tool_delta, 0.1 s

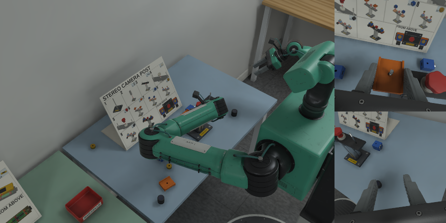R 441 1187 1457, -74 67 5, 6 0 100, 48. L 97 1256 1216, -55 68 48, 65 0 76, 48. Base. Camera 1444, 0 71 70, 100 0 0

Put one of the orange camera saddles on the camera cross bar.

R500500500 L492500509500498500490 B500500500
